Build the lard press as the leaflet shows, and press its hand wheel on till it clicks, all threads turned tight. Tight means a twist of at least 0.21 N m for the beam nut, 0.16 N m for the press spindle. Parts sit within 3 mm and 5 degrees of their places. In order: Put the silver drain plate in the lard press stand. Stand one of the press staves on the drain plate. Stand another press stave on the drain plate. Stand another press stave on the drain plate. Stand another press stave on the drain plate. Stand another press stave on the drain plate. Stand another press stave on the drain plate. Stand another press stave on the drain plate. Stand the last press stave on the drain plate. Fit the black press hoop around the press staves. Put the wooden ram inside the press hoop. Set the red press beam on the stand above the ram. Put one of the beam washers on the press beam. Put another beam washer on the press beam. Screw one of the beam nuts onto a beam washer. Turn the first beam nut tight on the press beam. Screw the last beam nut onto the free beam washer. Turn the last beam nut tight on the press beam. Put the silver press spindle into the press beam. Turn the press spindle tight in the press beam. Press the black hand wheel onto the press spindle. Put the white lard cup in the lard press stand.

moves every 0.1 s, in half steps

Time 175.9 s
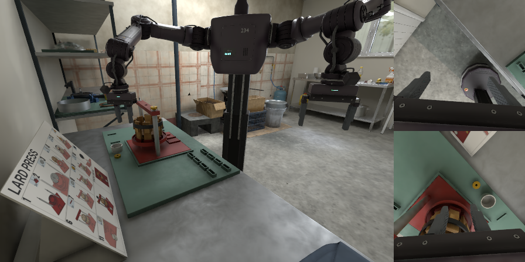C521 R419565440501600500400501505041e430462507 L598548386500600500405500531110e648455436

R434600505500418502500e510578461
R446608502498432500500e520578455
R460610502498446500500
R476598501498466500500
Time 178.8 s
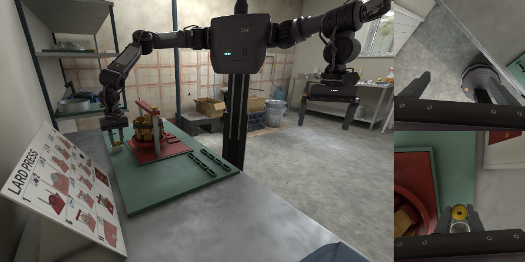C521 R409586439500600499419499442028e433475499 L598548386500600500405500531110e648455436

R563392479502470500500
R573400475502466500500
R581408472502462500500
R589414468500460498500
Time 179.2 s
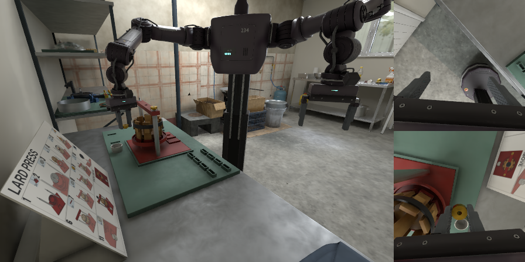C521 R425563433499600500437499423028e433463501 L598548386500600500405500531110e648455436

R593420466500458498500
R595428466500454500500
R599432465500452500500
R602438463500452500500
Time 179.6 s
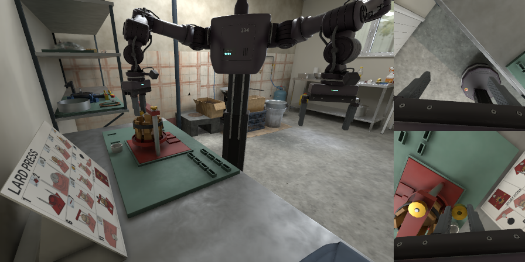C521 R446547425500600499467499406028e437454496 L598548386500600500405500531110e648455436

R604444461500452500500
R608452461500450500500e557458441
R604462463500450500500
R587478470500458500500
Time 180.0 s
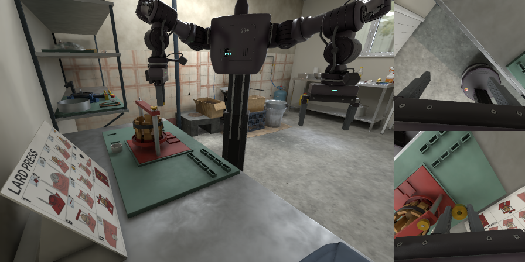C521 R470536416499600500505500400028e448446485 L598548386500600500405500531110e648455436

R565496477500468498500
R534502490500482498500
hold
hold
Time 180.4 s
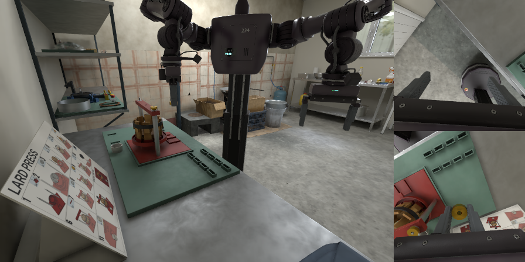C521 R479536413500600500521500402028e453445481 L599548386500600500405500531110e648455436

hold
R500498502
hold
B500501498
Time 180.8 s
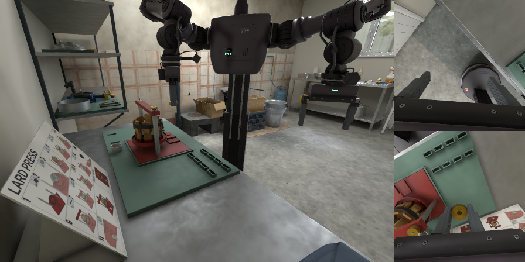C521 R479536413500600500520500402028e453445481 L598548386500600500405500531110e648455436

B500501489
B500501477
B500501465
B500501454
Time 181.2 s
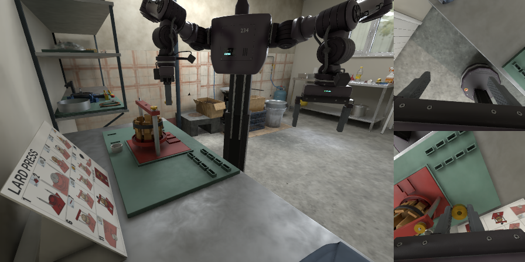C521 R472536418500600500514500401028e450445487 L590548384500600500407500537110e642455431

B500501444
B500501437
B501501432
B501501428
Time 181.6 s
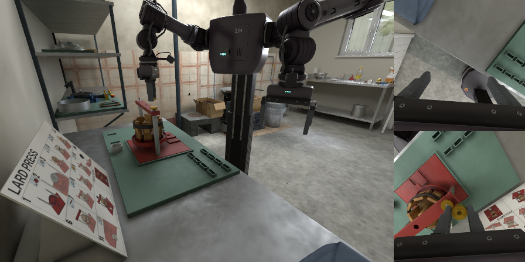C521 R452536437500600500495500400028e444445509 L561548381500600500416500555110e622455417

B500501426
B500502425
B500502428
B500501432
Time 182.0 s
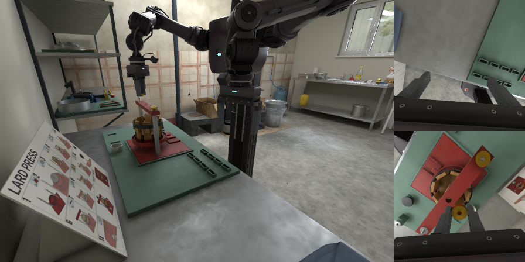C521 R433536464500600500472500404028e442445536 L527548384500600500431500572110e594455405

B500501438
B500501446
B500501456
B500501466
